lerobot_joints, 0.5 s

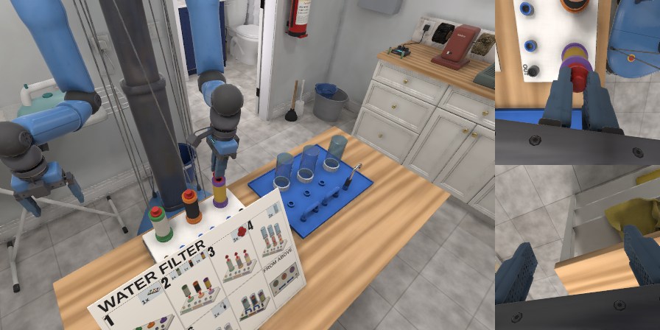R joints 25 -7 120 0 -113 -25, 351 -343 148, 0 0 -100, 0 100 0, 94. L joints -14 9 107 11 -114 109, 464 80 184, 0 -17 -98, -100 0 0, 16. Torso joints 843. Base. Camera 973 -104 727, -63 35 -70, 47 88 2
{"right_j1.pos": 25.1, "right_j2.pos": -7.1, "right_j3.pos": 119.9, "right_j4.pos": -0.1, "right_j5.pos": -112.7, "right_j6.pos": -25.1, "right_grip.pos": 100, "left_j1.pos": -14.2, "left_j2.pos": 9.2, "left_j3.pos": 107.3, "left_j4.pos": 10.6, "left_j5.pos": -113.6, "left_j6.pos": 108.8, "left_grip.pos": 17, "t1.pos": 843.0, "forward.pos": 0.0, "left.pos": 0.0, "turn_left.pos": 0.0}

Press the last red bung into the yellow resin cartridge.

{"right_j1.pos": 25.1, "right_j2.pos": -7.1, "right_j3.pos": 119.9, "right_j4.pos": -0.1, "right_j5.pos": -112.7, "right_j6.pos": -25.1, "right_grip.pos": 100, "left_j1.pos": -14.6, "left_j2.pos": 8.8, "left_j3.pos": 105.7, "left_j4.pos": 9.0, "left_j5.pos": -111.7, "left_j6.pos": 108.3, "left_grip.pos": 0, "t1.pos": 843.0, "forward.pos": 0.0, "left.pos": -0.1, "turn_left.pos": 0.0}
